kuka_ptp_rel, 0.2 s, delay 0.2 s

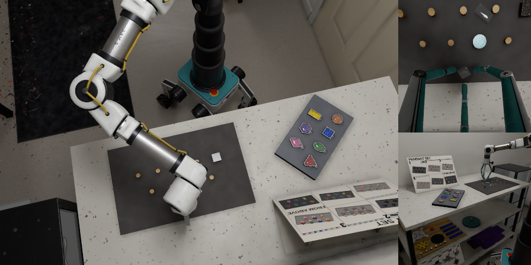R joints 11 74 -26 93 73 -77 -14, 428 -615 43, 0 0 -100, 92 39 0, 50, tips 0 -31 199, 27 16 199, -27 16 199. Torso joints 448. Base. Camera 544 -661 1242, -21 22 -95, 74 67 -1

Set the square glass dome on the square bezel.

PTP_REL {A1 0.26, A2 -0.79, A3 -0.34, A4 -0.90, A5 -0.55, A6 0.23, A7 -0.44}
GRIP(50.2)
